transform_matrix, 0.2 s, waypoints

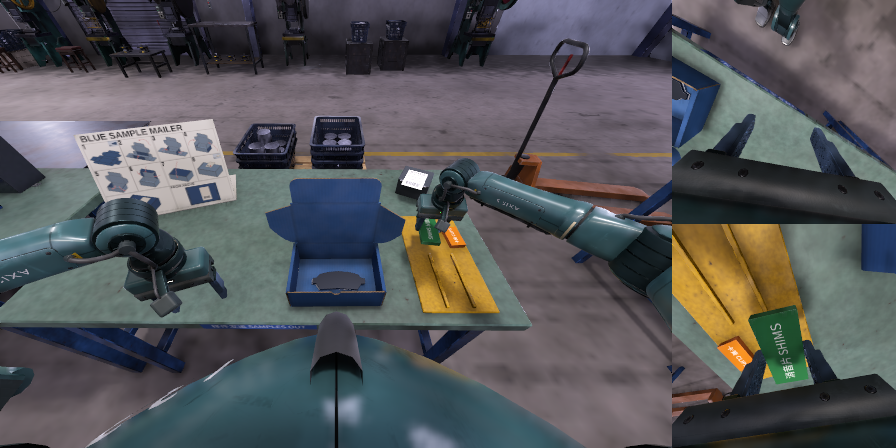R 563 -273 105, 20 -4 -98, 12 99 -1, 51. L 313 273 161, 1 0 -100, -34 94 0, 77. Base. Head 0 46. Camera 110 0 585, 70 0 -72, 0 -100 0
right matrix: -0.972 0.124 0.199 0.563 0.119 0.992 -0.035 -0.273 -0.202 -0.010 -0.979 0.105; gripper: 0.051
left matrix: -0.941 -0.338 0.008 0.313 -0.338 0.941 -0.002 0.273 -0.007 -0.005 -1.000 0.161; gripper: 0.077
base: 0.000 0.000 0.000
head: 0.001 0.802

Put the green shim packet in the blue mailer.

right matrix: -0.980 0.098 0.174 0.508 0.094 0.995 -0.030 -0.270 -0.177 -0.013 -0.984 0.114; gripper: 0.041
left matrix: -0.941 -0.338 0.009 0.313 -0.338 0.941 -0.001 0.273 -0.008 -0.004 -1.000 0.161
